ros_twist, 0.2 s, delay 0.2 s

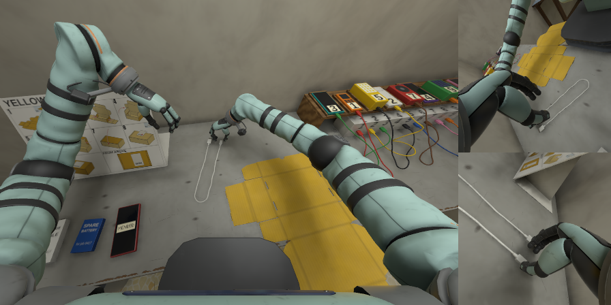R 565 39 34, 0 0 -100, 19 98 0, 26, tips 13 20 104, 20 59 106, 5 59 105. L 426 178 241, 0 0 -100, 15 99 0, 30, tips 13 -18 104, 20 -60 105, 5 -61 105. Base. Head 0 48. Camera 123 1 537, 59 0 -81, 0 -100 0

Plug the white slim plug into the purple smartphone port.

right_twist: {linear: {x: 0.001, y: 0.001, z: -0.034}, angular: {x: 0.00, y: 0.00, z: 0.00}}
right_gripper: {position: 0.026}
right_thumb: {thumb_x: 0.000, thumb_y: 0.000, thumb_z: 0.000}
right_index: {index_x: 0.000, index_y: 0.000, index_z: 0.000}
right_middle: {middle_x: 0.000, middle_y: 0.000, middle_z: 0.000}
left_twist: {linear: {x: 0.000, y: 0.000, z: 0.000}, angular: {x: 0.00, y: 0.00, z: 0.00}}
left_gripper: {position: 0.030}
left_thumb: {thumb_x: 0.000, thumb_y: 0.000, thumb_z: 0.000}
left_index: {index_x: 0.000, index_y: 0.000, index_z: 0.000}
left_middle: {middle_x: 0.000, middle_y: 0.000, middle_z: 0.000}
cmd_vel: {linear: {x: 0.000, y: 0.000}, angular: {z: 0.00}}
head: {pan: 0.00, tilt: 0.00}
